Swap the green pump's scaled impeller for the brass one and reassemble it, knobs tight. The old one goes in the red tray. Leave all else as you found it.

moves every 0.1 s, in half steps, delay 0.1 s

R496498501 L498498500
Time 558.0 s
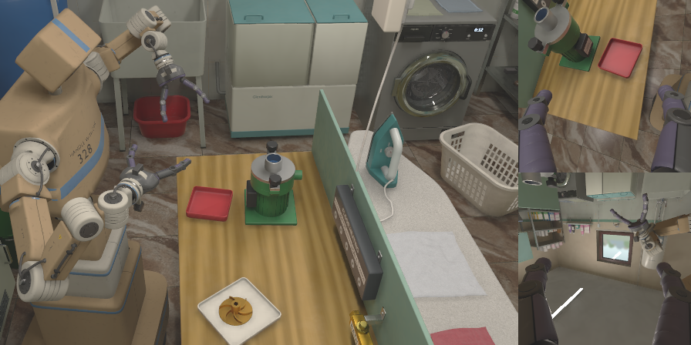C539 R445714528529507595405496530126t500426646i500574647e387749452 L451739624545573449411529464126t500575646i500426647e415705709

R496494501 L498494502
R496488503e498486498 L496488503e506498497
R498478502e493474497 L496478503e507490495
R496468503e493462495 L496468501e509480495
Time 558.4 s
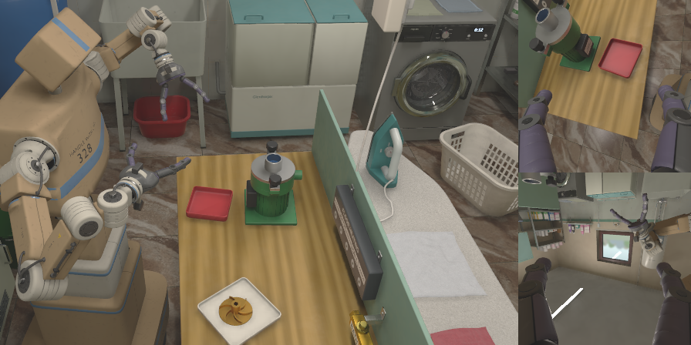C539 R445712528529507595405496530126t500426646i500574647e386748452 L451738624545573449411529464126t500575646i500426647e415704709

R496460501e493456495 L498460500e507472495
R496452501e497450496 L498452500e507466493
R498446500e500448498 L498446500e507462493
R498448500e500450498 L496450501e507462493
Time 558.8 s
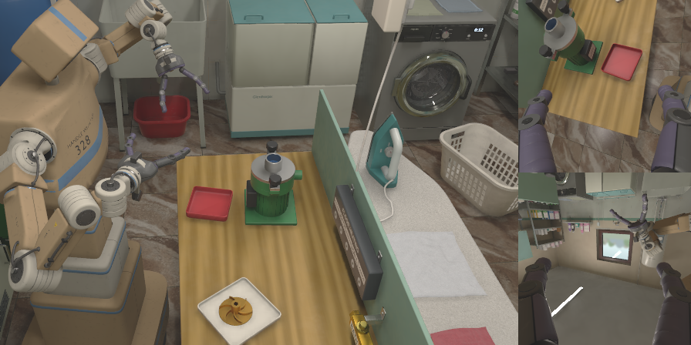C539 R445704528529507595405496530126t500426646i500574647e385739451 L451729624545573449411529464126t500575646i500426647e417698708

R498452502e498452498 L498454500e505464495
R498460502e496458499 L498460502e504466497
R498460500e498458498 L498458502e502464498
R496460501e498460500 L496460501e502464498
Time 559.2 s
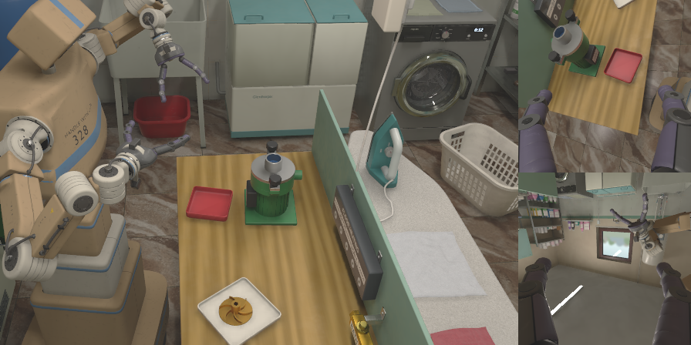C539 R445695528529507595405496530126t500426646i500574647e384729450 L451720624545573449411529464126t500575646i500426647e417690707

R496454503e500456500 L496456501e502460498
R496458503e498456500 L498458500e502462500
R498456500e498454498 L498456500e500460500
R498456500e500456498 L496456501e500462500
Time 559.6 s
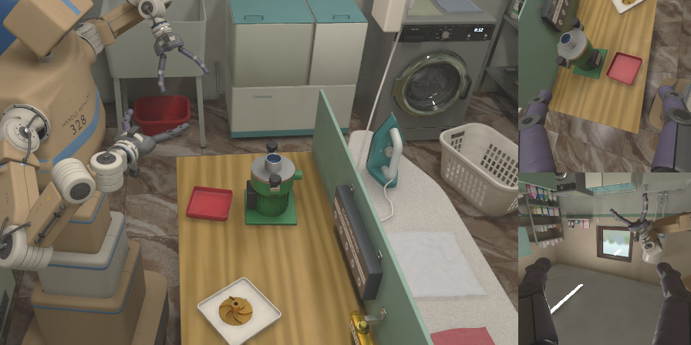C539 R445686528529507595405496530126t500426646i500574647e384720450 L451711624545573449411529464126t500575646i500426647e417682707

R496460503e500462500 L496462503e500466500
R496462503e498460500 L498462502e502466500
R496458503e498458500 L498458502e502462500
R496454501e500454500 L496454501e502458498
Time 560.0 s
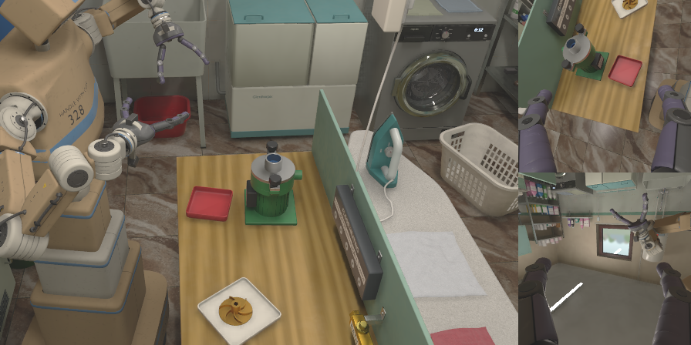C539 R445678528529507595405496530126t500426646i500574647e383711450 L451703624545573449411529464126t500575646i500426647e417674707

R496454501e500452500 L496452501e500456498
R498454500e500452498 L496454501e500458500
R498460502e500458500 L498460502e500464500
R496458503e500458500 L498458502e502462500
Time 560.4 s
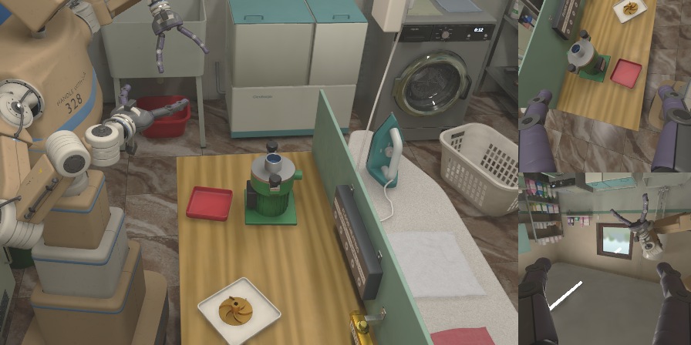C539 R445669527529507595405496530126t500426646i500574647e382701449 L451694624545573449411529464126t500575646i500426647e417665707

R496454503e498454500 L498456502e502458500
R496450501e500450498 L496452501e502454500
R496452501e500450498 L496452501e502456498
R496456503e498454498 L496456501e502460500
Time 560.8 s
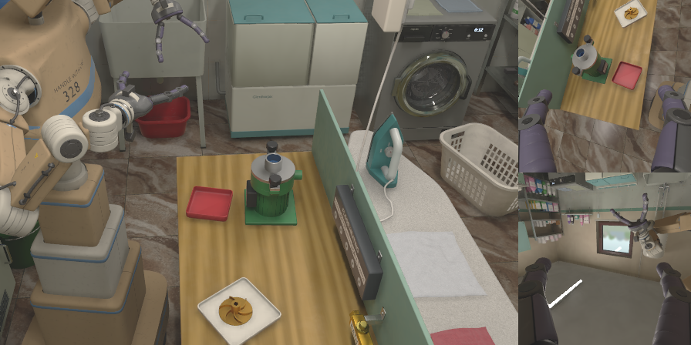C539 R445659528529507595405496530126t500426646i500574647e382692449 L451685624545573449411529464126t500575646i500426647e417656707

R496460503e496456499 L498460502e500462500
R496470503e494462499 L498468502e500468502
R496478501e496472499 L496478503e502478502
Re498488500 L496488501
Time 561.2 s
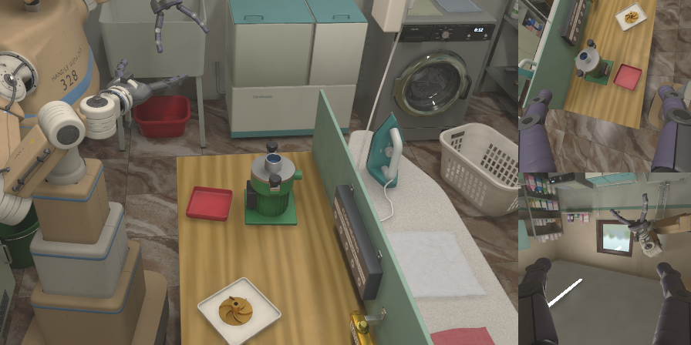C539 R445652528529507595405496530126t500426646i500574647e380683449 L451678624545573449411529464126t500575646i500426647e417647707

hold
hold
hold
hold
R496496503 B501499499
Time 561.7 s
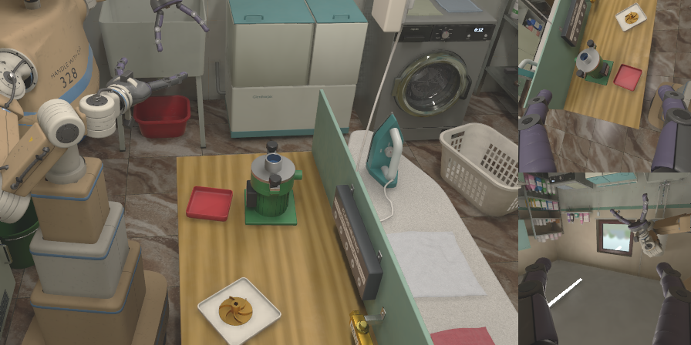C539 R445652527529507595405496530126t500426646i500574647e380681449 L451677624545573449411529464126t500575646i500426647e417646707

B504493494
B509484485
B515473475
B520463466
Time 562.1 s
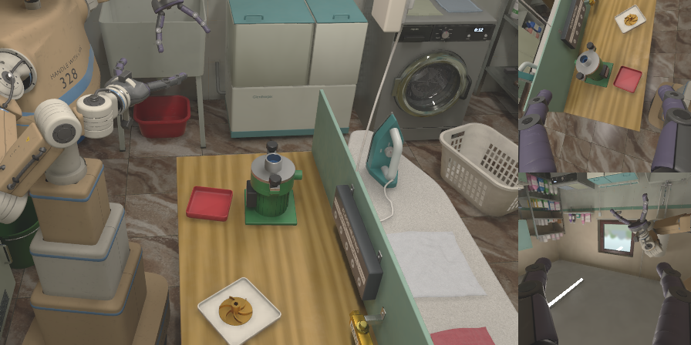C539 R445651524531507595405496532126t500426646i500574647e379681445 L453677620544573447411529466126t500575646i500426647e421646702

B524454457
B528448451
L494496502 B530443447
B531441446
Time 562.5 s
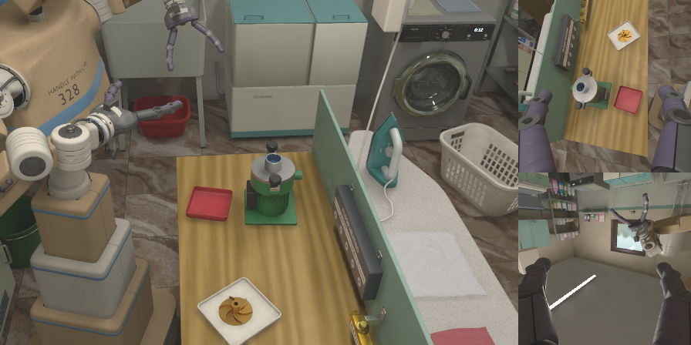C539 R446652494542507590410496543126t500426646i500574647e370681425 L465677588537573443407529477126t500575646i500426647e443646675

B530441446
B530441446
B528447451
B526452455
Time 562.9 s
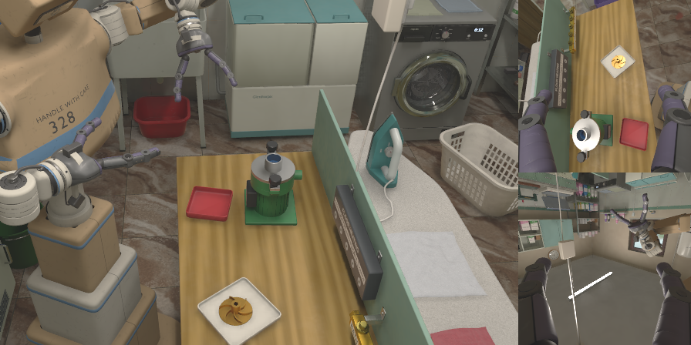C539 R441652455556507583417496556126t500426646i500574647e355681399 L474677546528573438405529492126t500575646i500426647e466646636

B522459462
B517469472
B512479481
B505491491
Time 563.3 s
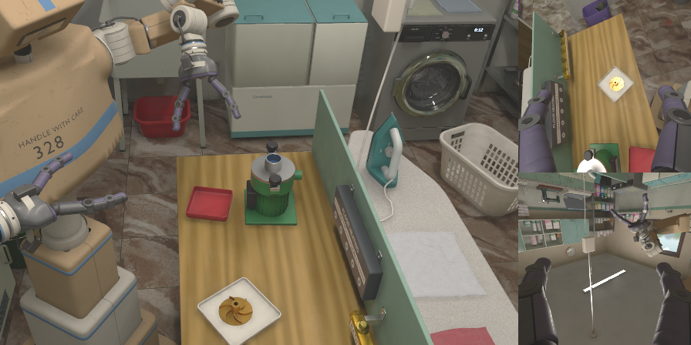C539 R433652428565507576424496565126t500426646i500574647e342681382 L477677514521573435404529503126t500575646i500426647e478646605

hold
hold
hold
hold
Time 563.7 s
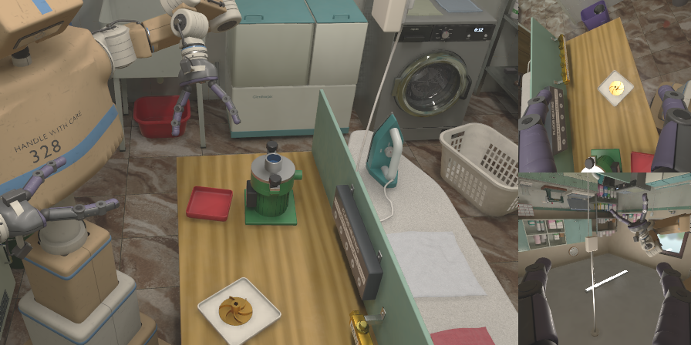C539 R432651426566507575425496566126t500426646i500574647e340681380 L477677511520573435404529504126t500575646i500426647e480646601

hold
hold
hold
R497496507
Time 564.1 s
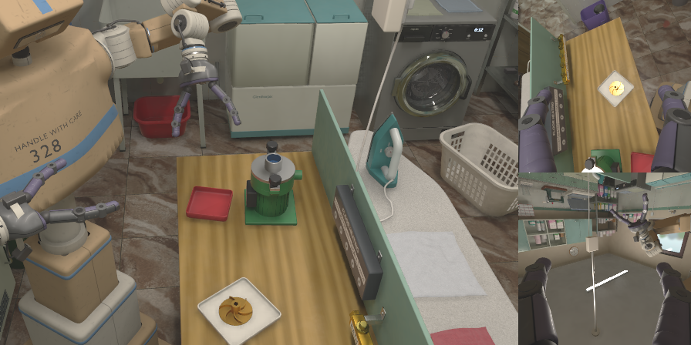C539 R432652425566507575425496566126t500426646i500574647e340681380 L477677510520573435404529504126t500575646i500426647e480646600

hold
hold
E505500
E525502
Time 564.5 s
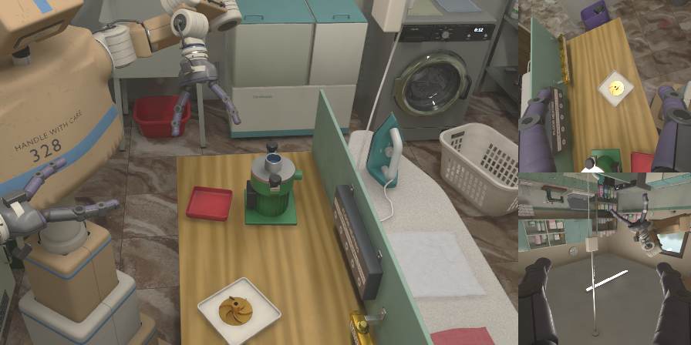C539 R432651425566507575425496566126t500426646i500574647e340681380 L477677511520573435404529504126t500575646i500426647e480646600

E557506
E591509
E618512
E631512
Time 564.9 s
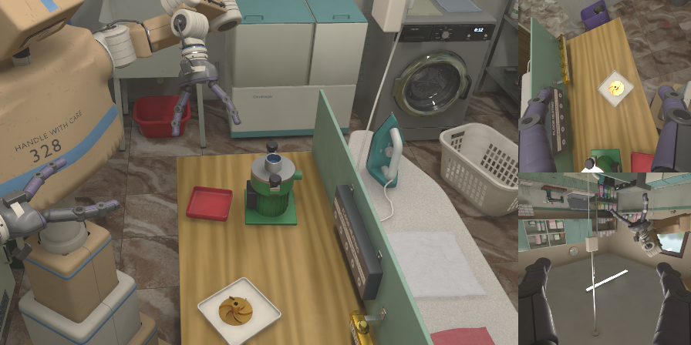C539 R432651425566507575425496566126t500426646i500574647e340681380 L477677511520573435404529504126t500575646i500426647e480646600

E628512
E608510
E574507
hold
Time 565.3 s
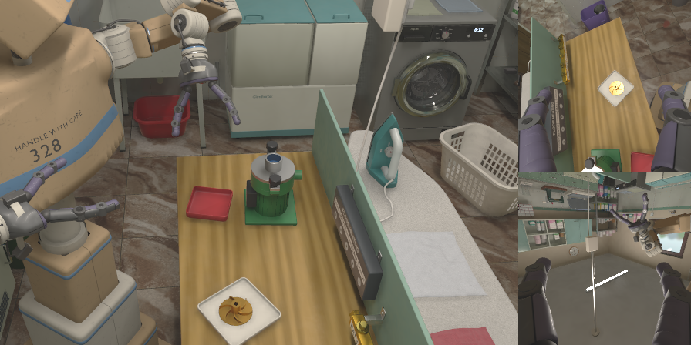C539 R432652425566507575425496566126t500426646i500574647e340681380 L477677511520573435404529504126t500575646i500426647e480646600

hold
hold
hold
hold
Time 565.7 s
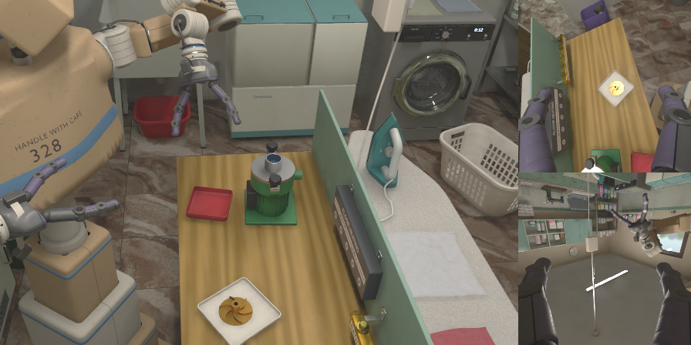C539 R432652425566507575425496566126t500426646i500574647e340681380 L477677511520573435404529504126t500575646i500426647e480646600

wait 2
L499500504499498502500
L507506506502494507500
L519514507504486516500e499502502
L534528514507474527500e496498505
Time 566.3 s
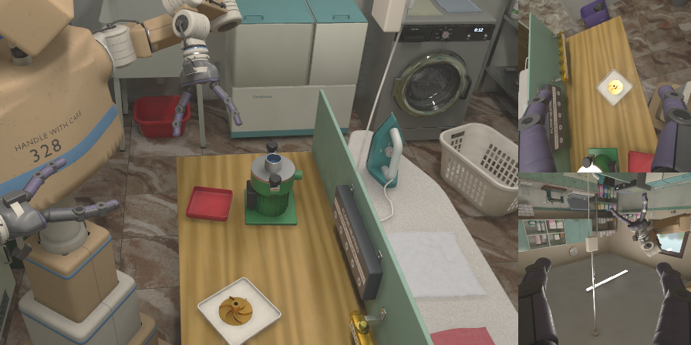C539 R432651425566507575425496566126t500426646i500574647e340681380 L478678511519575436403526501126t500575646i500426647e480646601

L550542522510462538500e497502510
L565556533512450545500e498504508
L580572548513438549500e497508510
L592588570516426552500e496508515
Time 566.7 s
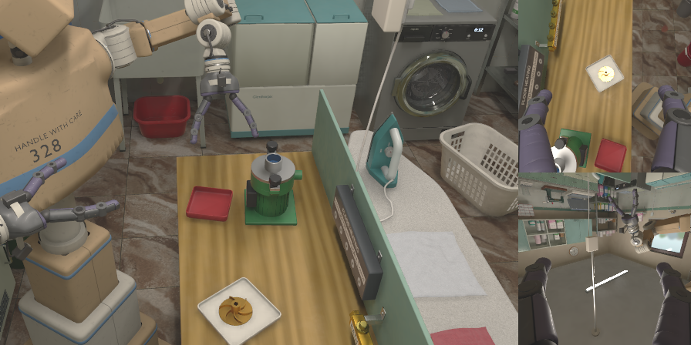C539 R432652425566507575425496566126t500426646i500574647e340681380 L490689516513584447404498473126t500575646i500426647e480647602

L600602595518418553500e493506517
L599610620520412547500e492508521
L592612645522408541500e493510519
L583612671525404536500e493512519
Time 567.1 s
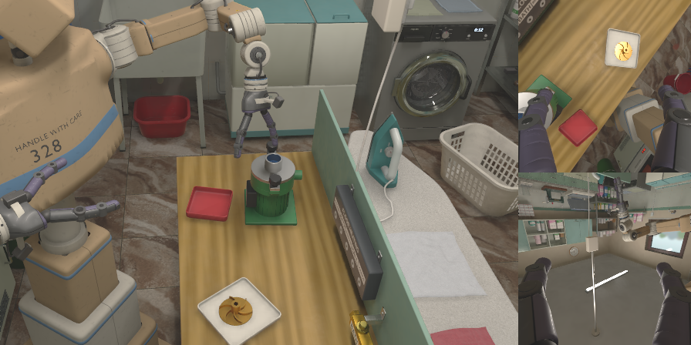C539 R432651425566507575425496566126t500426646i500574647e340681380 L510711537506593465441475423126t500575646i500426647e478648606

L566604687527408529500e493512517
L547588688528416520500e493514517
L529572685527424514500e494512515
L513554666524436509500e495508511
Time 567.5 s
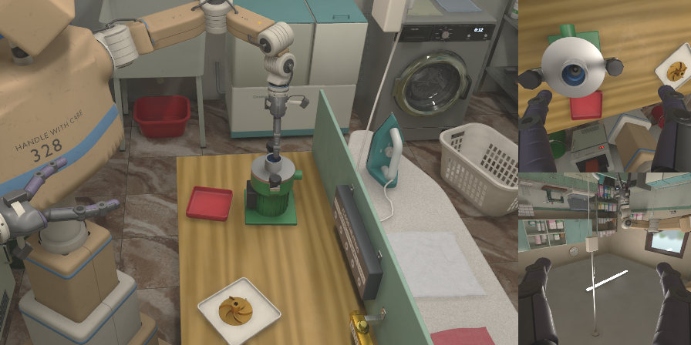C539 R432651426566507575425496566126t500426646i500574647e340681380 L523732576502599485504485401126t500575646i500426647e476651611

L503536638521450506500e496504507
L496522601518464503500e496502505
L496508559513478499500
L495500524
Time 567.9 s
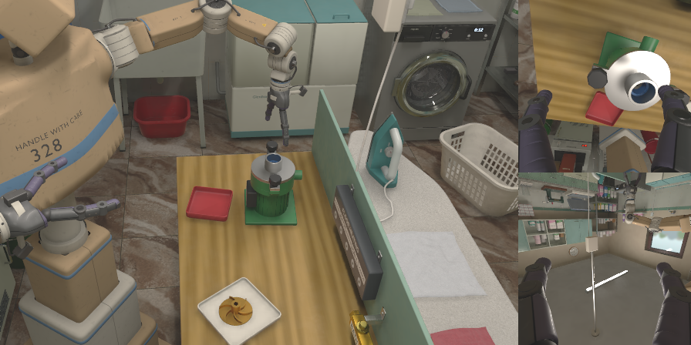C539 R432651426566507575425496566126t500426646i500574647e340681380 L524740602500600498537499407126t500575646i500426647e474653614

L496498505
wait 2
L496496499500500500500
hold
L496498499500502500500t500489500i500511500
L494502498500510500500t500488500i500512500
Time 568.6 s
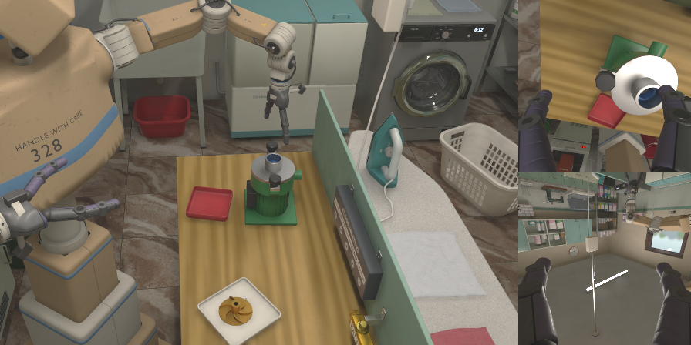C539 R432651426566507575425496566126t500426646i500574647e340681380 L524740604500600500539500408126t500575646i500426647e474653615

L494506498500516500500t500489500i500511500
L494508498500520500500t500493499i500510499
L494508498500522500500t500494500i500511500
L494506498500522500500t500494500i500511500
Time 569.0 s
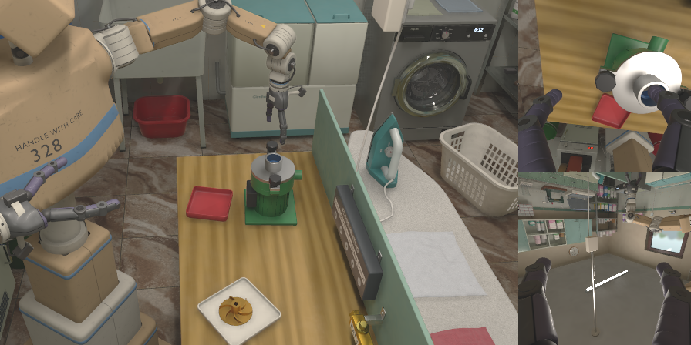C539 R432651426566507575425496566126t500426646i500574647e340681380 L524742604500600500530500405104t500561646i500440647e474653615

L496506499500524500500t500494500i500512500
L496508499500526500500t500493500i500512500
L494508498500526500500t500493500i500512500
L494506498500526500500t500492500i500512500
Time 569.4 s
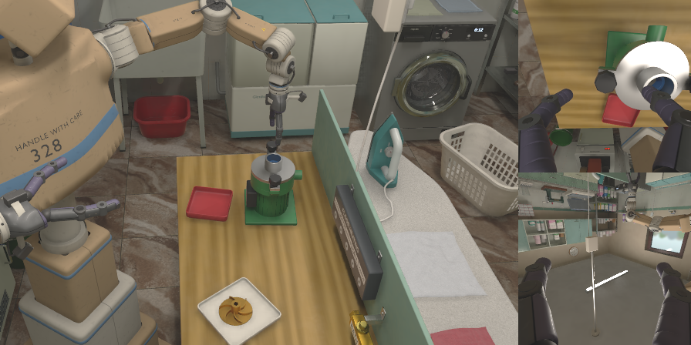C539 R432651426566507575425496566126t500426646i500574647e340681380 L523744603500600500513500401082t500553646i500454647e474654614

L494506498500526500500t500492500i500511500
L494508498498528499500t500492500i500505500
L494508498498528499500t500492500i500505500
L496510501501526498500t500489500
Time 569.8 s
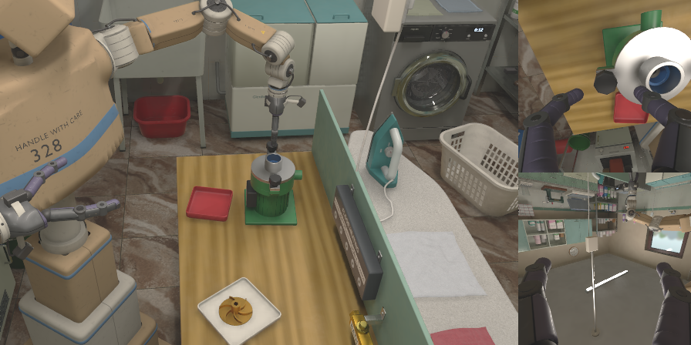C539 R432651426566507575425496566126t500426646i500574647e340681380 L523746603499600500493500400060t500543646i500467647e474654614

L496514501501522498500t500495499i500510498e502514499
L496518499500522500500t500497500i500501500e505520497
L496520499500520500500t500494499i500508498e505518495
L494520498500518500500t500497501i500496501
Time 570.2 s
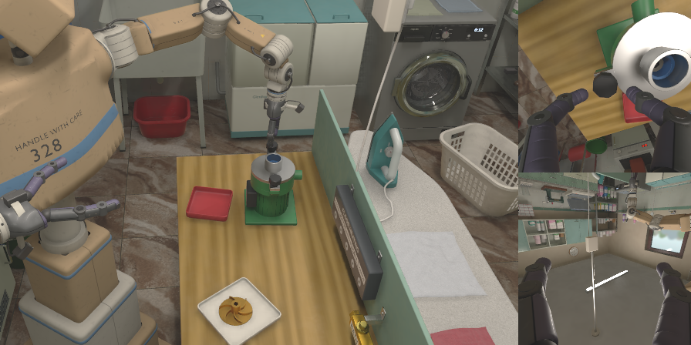C539 R432651426566507575425496566126t500426646i500574647e340681380 L522750603500600500475500403045t500535646i500473646e474657615

L494520500500514500500t500498500
L496520501i500495501
L498518501
L498514499
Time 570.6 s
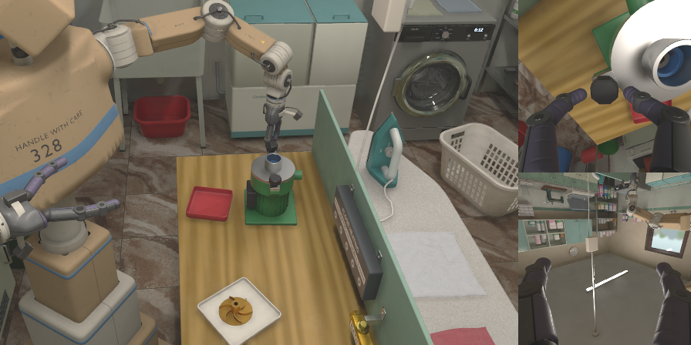C539 R432651426566507575425496566126t500426646i500574647e340681380 L522755603499600500466500406045t500531646i500470647e475659614

L498508499
L498502499
hold
Lt500496500i500505500
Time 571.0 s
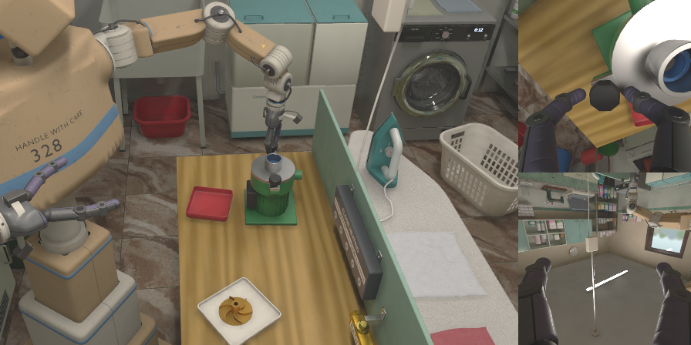C539 R432651426566507575425496566126t500426646i500574647e340681380 L522757603500600500466500406046t500532646i500469647e476660613

Li500503500
Lt500490498i500515496
Lt500495500i500505500
Lt500496501i500504501
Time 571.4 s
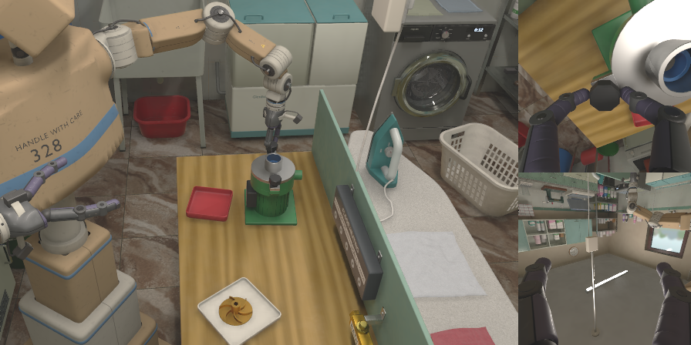C539 R432651426566507575425496566126t500426646i500574647e340681380 L522757603500600500466500406032t500525645i500476645e476660613

L496498499t500495499i500508498
Lt500485495i500524491
Lt500476489i500536482
Lt500476489i500537481
Lt500474489i500538481
Lt500475489
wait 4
L496494501
L494492500
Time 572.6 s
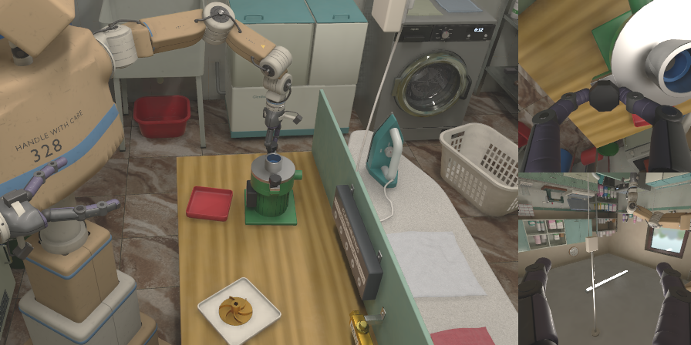C539 R432651426566507575425496566126t500426646i500574647e340681380 L522758603500600500466500406028t500522645i500478646e476660613

hold
hold
hold
L494492500500454500500
